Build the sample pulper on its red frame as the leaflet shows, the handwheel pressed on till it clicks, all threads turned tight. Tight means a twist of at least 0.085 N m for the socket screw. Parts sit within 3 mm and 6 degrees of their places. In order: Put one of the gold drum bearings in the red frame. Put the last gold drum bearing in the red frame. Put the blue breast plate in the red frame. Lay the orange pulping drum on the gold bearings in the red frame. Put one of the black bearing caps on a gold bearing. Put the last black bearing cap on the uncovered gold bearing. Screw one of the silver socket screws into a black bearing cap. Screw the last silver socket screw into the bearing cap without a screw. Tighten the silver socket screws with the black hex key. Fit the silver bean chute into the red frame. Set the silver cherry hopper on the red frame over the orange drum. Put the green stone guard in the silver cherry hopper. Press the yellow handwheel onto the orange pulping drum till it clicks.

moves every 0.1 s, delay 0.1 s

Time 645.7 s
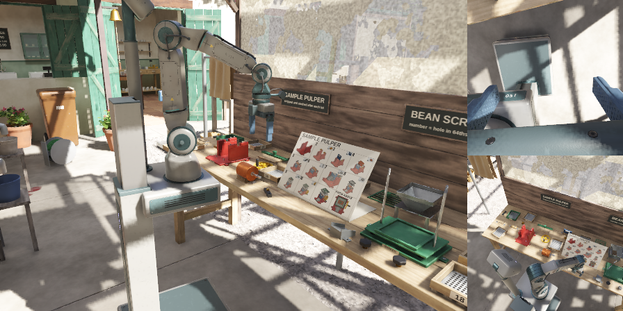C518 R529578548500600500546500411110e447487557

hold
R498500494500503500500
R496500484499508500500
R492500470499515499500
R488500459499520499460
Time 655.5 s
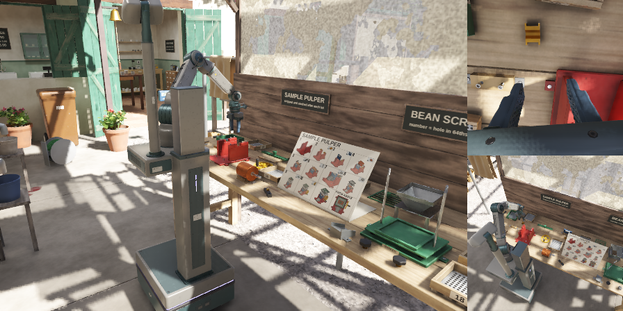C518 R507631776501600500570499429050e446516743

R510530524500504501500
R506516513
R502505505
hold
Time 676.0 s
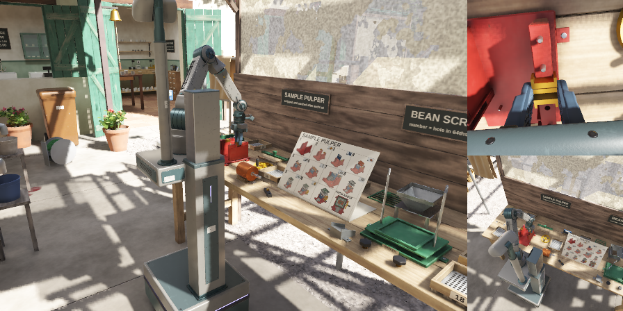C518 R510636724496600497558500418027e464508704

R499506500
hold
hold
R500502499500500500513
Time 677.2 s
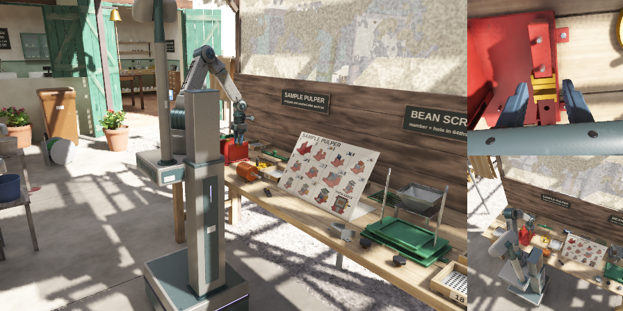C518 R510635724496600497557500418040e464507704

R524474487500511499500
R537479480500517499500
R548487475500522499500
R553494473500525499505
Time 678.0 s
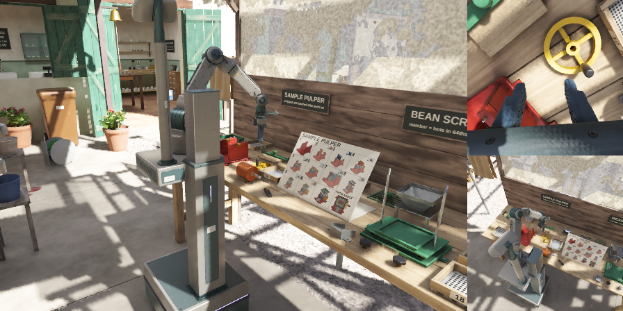C518 R545625706499600500505500400045e475509700

R554504471501526498500
R554504471501525498500
R555504471501525499500
R555504472501526499500
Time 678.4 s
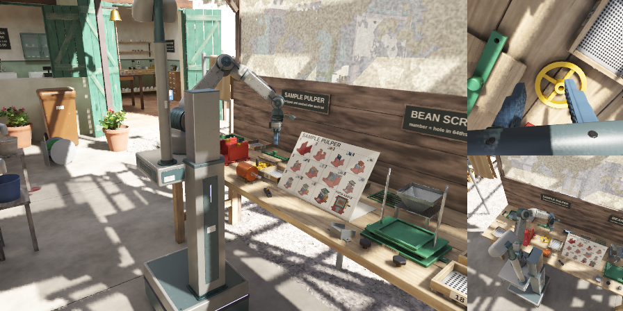C518 R567626695501600501469501405045e490519700

R555504472502526498500
R554504472502525498500
R553504471502525499500
R550504474502523499500
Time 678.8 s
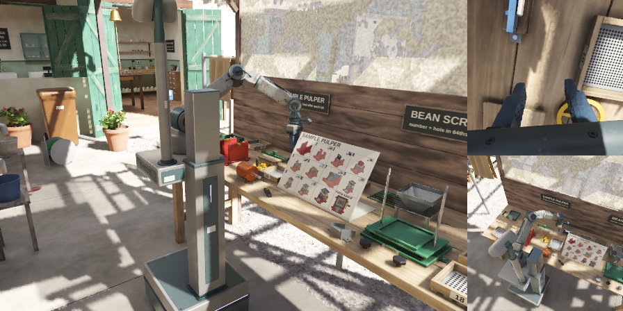C518 R590628683503600502436503423045e507532696

R540503479502519499500
R529502484501514499500
R516501492501508499500
hold
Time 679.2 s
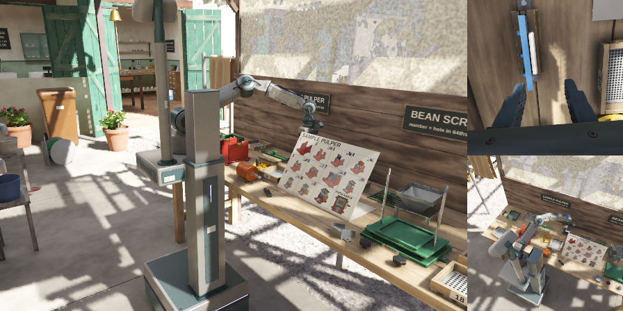C518 R605629675504600503419505442045e519545688

hold
hold
hold
hold
R505505500501500498500
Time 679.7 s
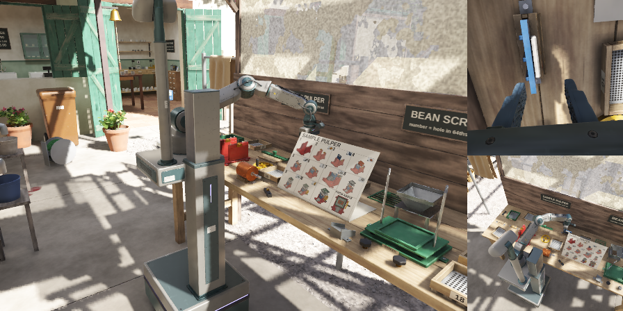C518 R606629675505600503418506442045e520546687

R510511501501500497500
R512518501502500497500
R510522502
R507524501501500499500
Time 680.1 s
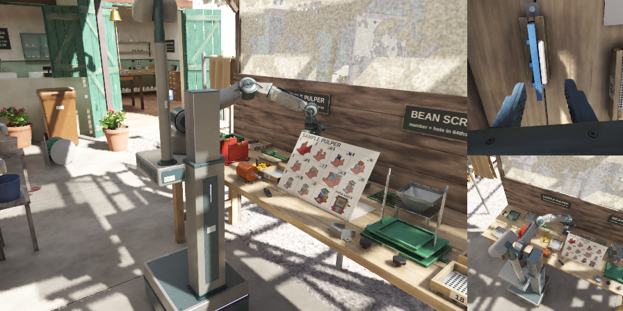C518 R609634675508600505419509442045e522549686

R504524501
R502520501
R501515501
R500508501
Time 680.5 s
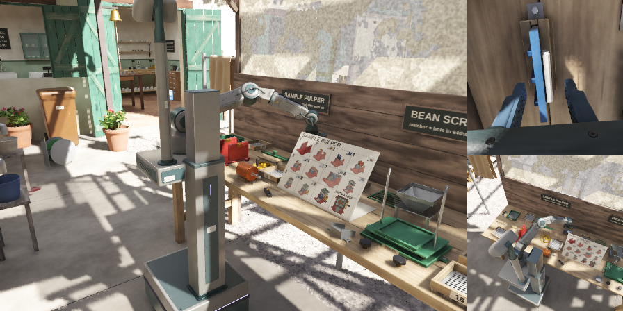C518 R611644676508599506419510442045e525556685

R500503500
hold
R500500500500500500460
R500500500500500500460
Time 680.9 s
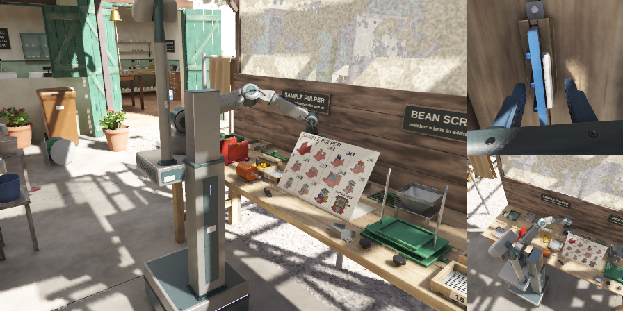C518 R611645676509599506419510442045e525557685

R500500500500500500473
hold
hold
hold
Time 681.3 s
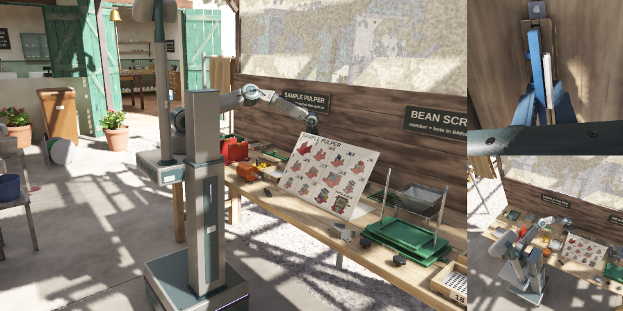C518 R612645676509599506419511442017e525557685

R498494498
R497487498
R495477498e494488504
R492471498
R484466500
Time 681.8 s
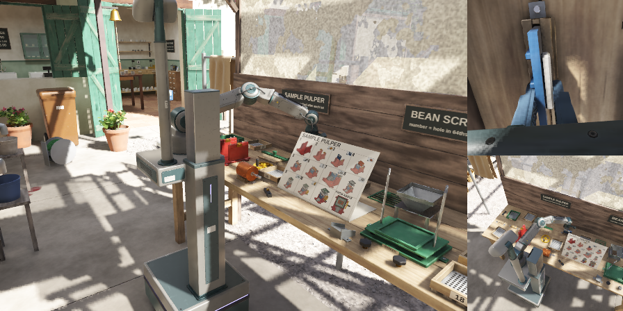C518 R611641676509599507419511443017e524554685

R477465504
R465469507499500501500
R456473509
R449479510499500501500
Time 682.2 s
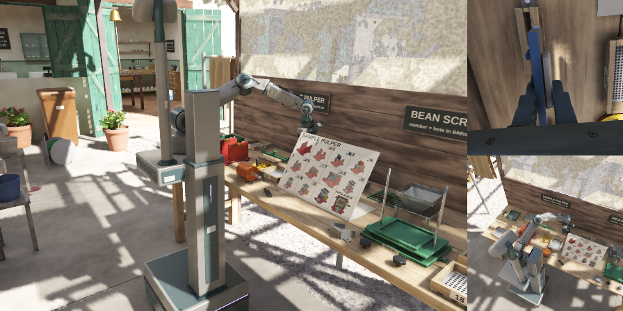C518 R602628677508600506419510443017e516541690

R446483511499500502500
R445486511498500502500
R446487511e458469514
R445488512499500502500
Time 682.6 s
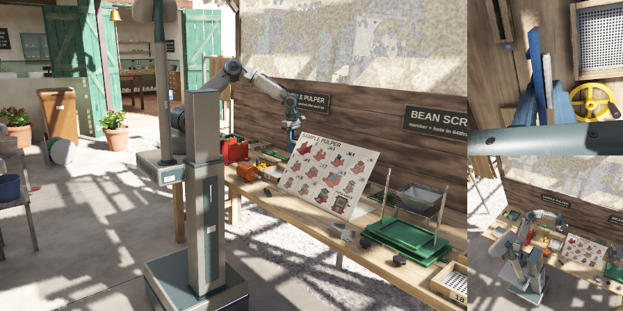C518 R580621681506600504419507442017e499524697

R445488511499500502500
R446488511
R446488511499500501500
R445487511499500502500
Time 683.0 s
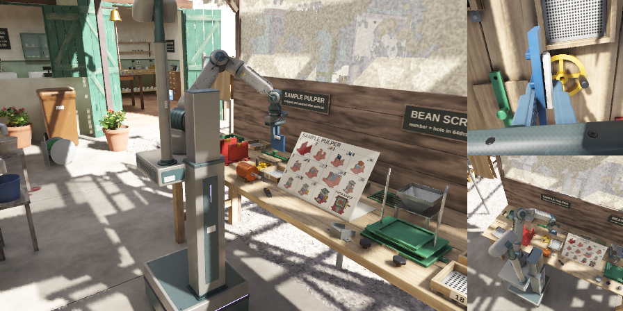C518 R558616686505600503419506442017e481512699

R446487511498500502500
R446488511
R446488512499500501500
R447488511499500502500
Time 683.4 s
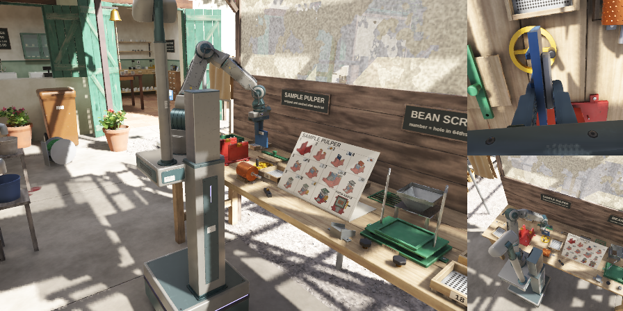C518 R536611690503600501418503442017e462502695

R452489510
R461491508e469488481
R471493506499500501500e478492485
R485496503e489496492
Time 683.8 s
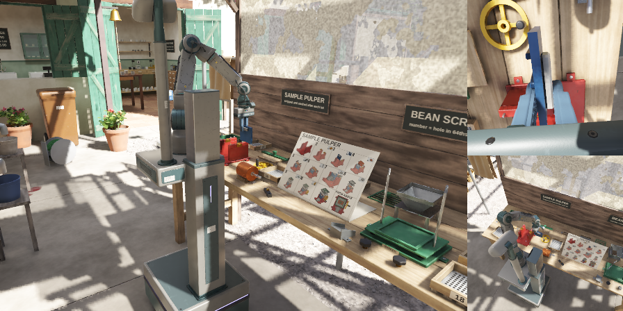C518 R514607694501600500418501442017e444494685

Re497499497
R500499500
hold
hold
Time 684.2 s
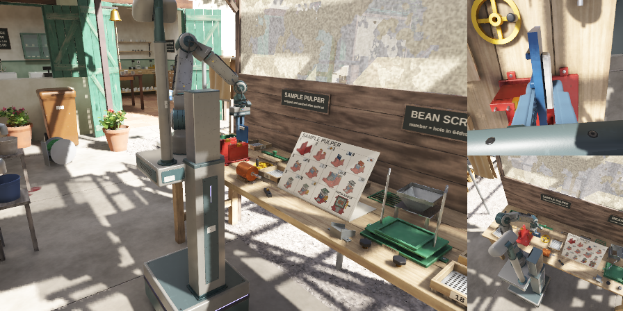C518 R512606695500600500418500442017e443493684

B501500500
B508500500
B522500500
B537500500
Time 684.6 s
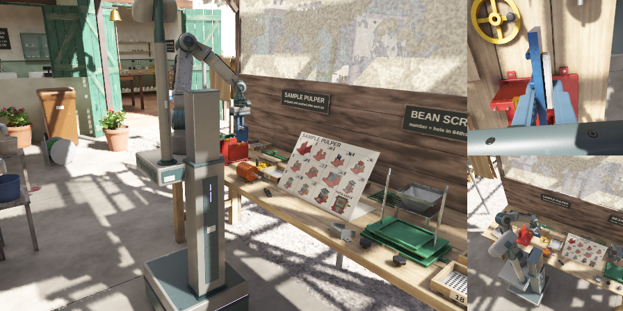C518 R511606695500600500418500442017e443493685

B550500500
B558500500
B561500500
B559500500
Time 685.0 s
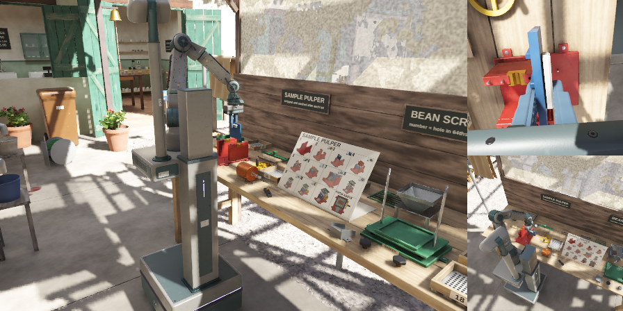C518 R501606711500600500418500442017e432493700

B552500500
B541500500
B527500500
B512500500
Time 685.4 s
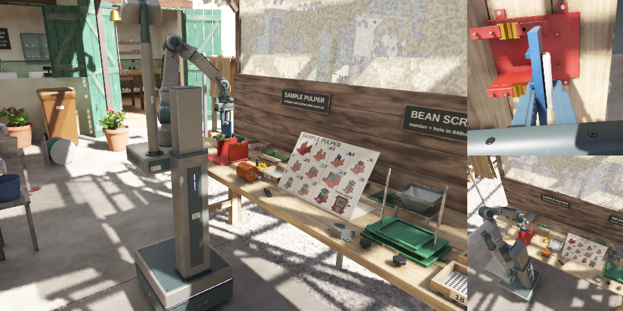C518 R488606730501600499418500442017e419493718

hold
hold
hold
hold
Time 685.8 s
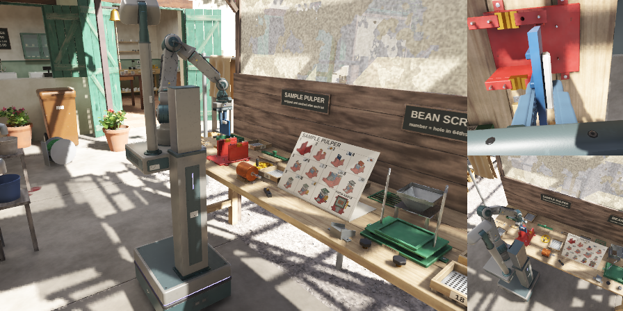C518 R487606732500600500418500442017e418493721

hold
hold
R500505500
R501511500
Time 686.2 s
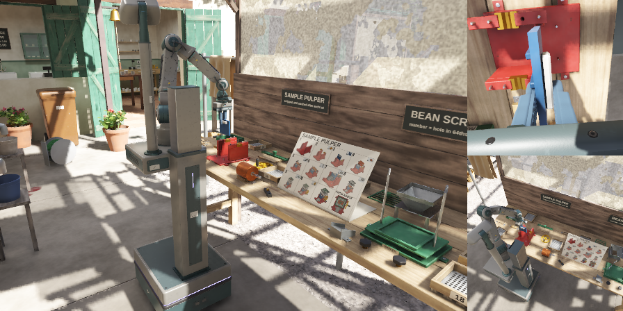C518 R487606732500600500418500442017e418493721

R501516499
R501518500
R501517500500500500500
R501514500
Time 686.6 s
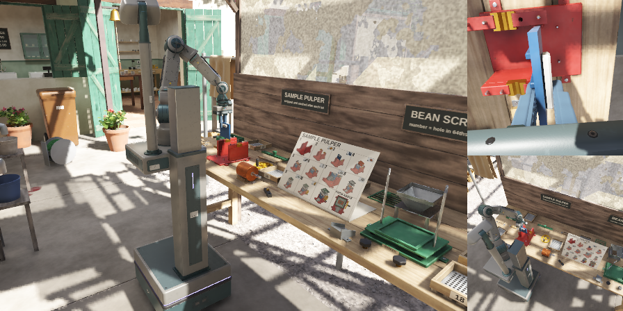C518 R487613732500600500418500442017e421495725

R500510499
R499507499
R500503500
hold
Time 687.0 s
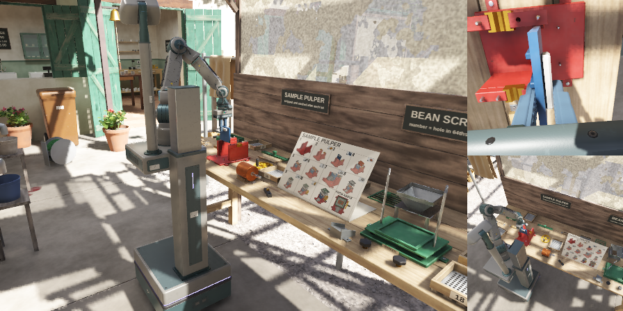C518 R487618732500600500418500442017e424497729

hold
hold
R500500500
R500502500
R500504500500500501500
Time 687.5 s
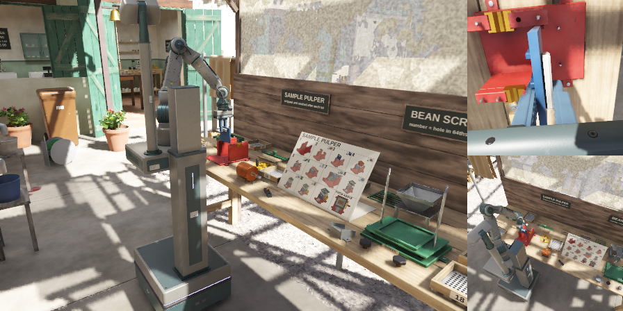C518 R487618732500600500418500442017e424498729

R500505500
R500504500
R500503500
hold
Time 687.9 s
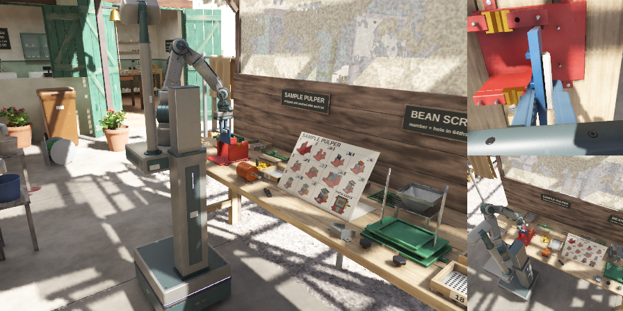C518 R487620732499600500418499442017e426499731

hold
hold
R499503499
R500507500
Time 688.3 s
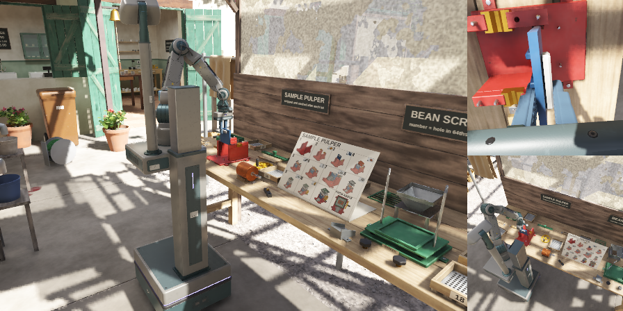C518 R487621732499600500418499442017e426499731

R500511500
R500514500
R500516499
R500518500
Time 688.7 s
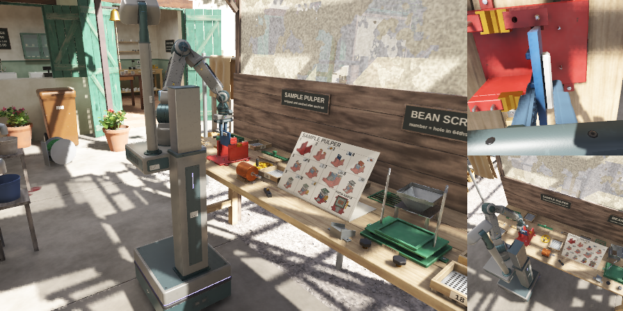C518 R487625732499600500418499442017e429501733

R500518500
R499516500
R499513500
R500509500
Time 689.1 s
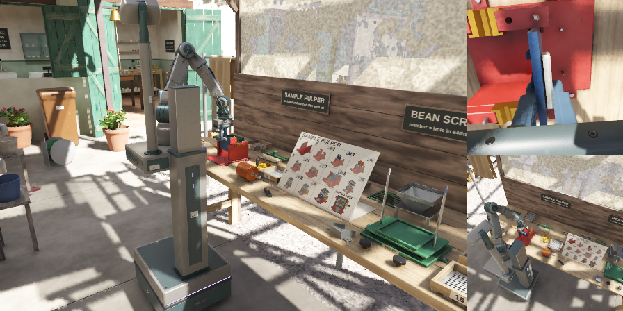C518 R487633732499600499418499442017e434504737

R500505500
hold
hold
R500505500500500500515
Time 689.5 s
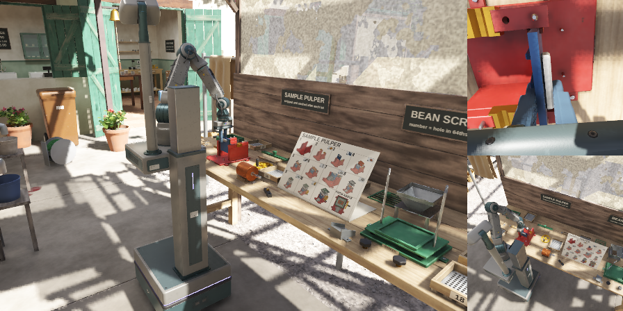C518 R487634732500600500418500442017e435505738

hold
hold
hold
R500498500
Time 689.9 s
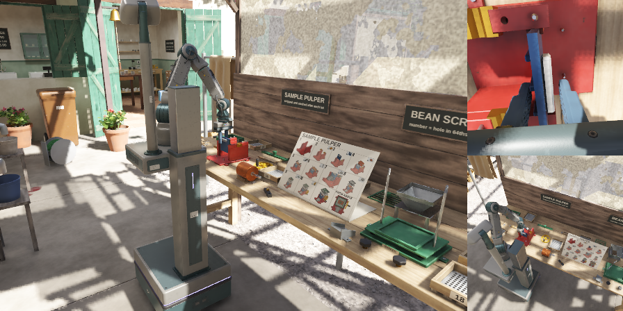C518 R487636732500600500418499442032e436505738

R500493500
R500486500
R500478500
R501473499500499500500
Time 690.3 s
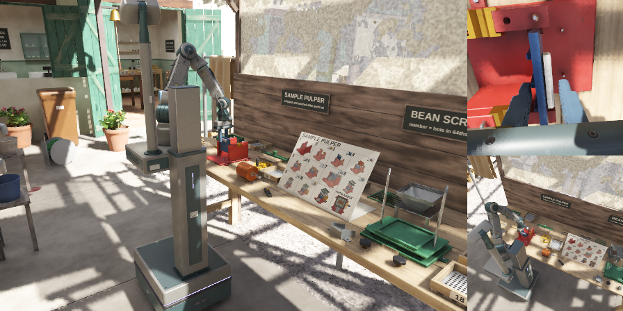C518 R487633732500600500418499442032e434504737

R503473492500496500500
R505476484500492500500
R511482471500485500500
R515488459500478500540
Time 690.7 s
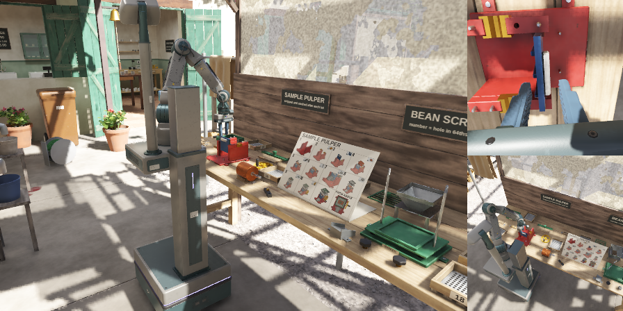C518 R488622729500600500422500438032e429498730

R518494450500474500540
R519498447500472500540
R520502446500472500538
R521506445499471500500
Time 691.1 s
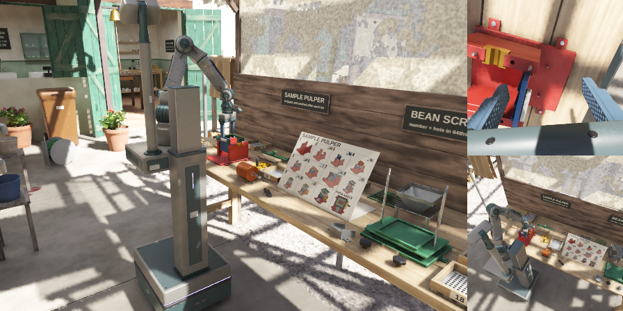C518 R496619707500600501452500412103e440495716

R521510445499471500500
R520513446500471499500
R520514446500472499500
R520514445499471500500
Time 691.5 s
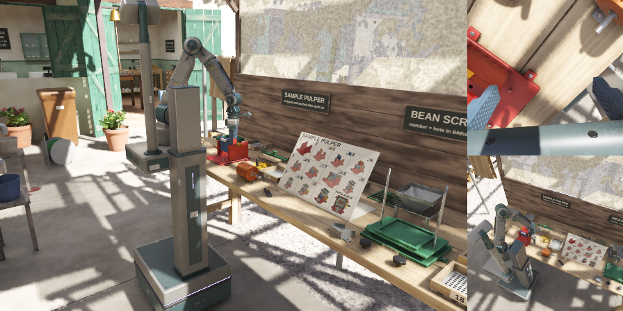C518 R503623687499600501487500401110e451497710

R520514445499471500500
R520514445500471500500
R519513446500472499500
R518512450500474499500
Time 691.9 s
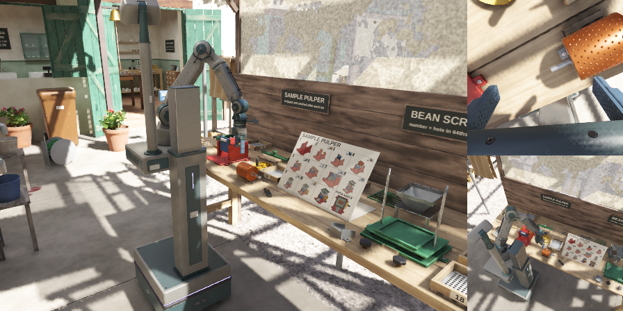C518 R512628665499600500528501404110e466503698

R514509460500479499500
R510507471500485500500
R505504485499492500500
hold
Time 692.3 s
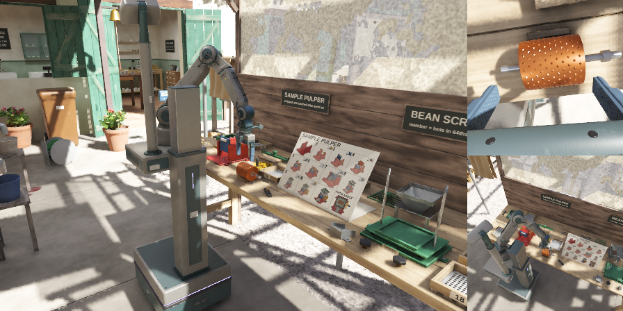C518 R518633648499600501555501417110e474508686

hold
R500499500500500499500
hold
hold
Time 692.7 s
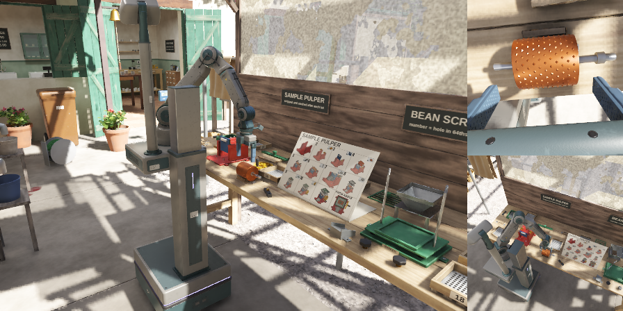C518 R519633647500600500558500418110e475509685

R502505501
R505510502
R506516502
R504519502
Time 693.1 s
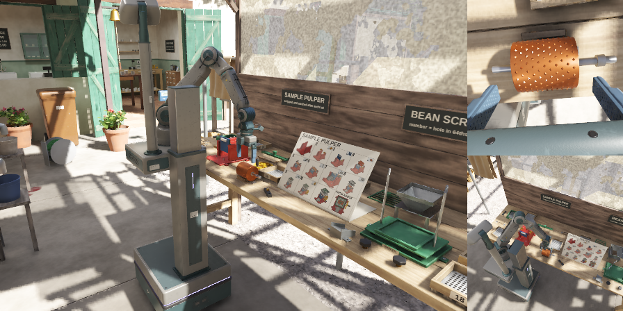C518 R519635647500600500558500418110e476510685

R502521501
R500521500
R500518500
R500514500
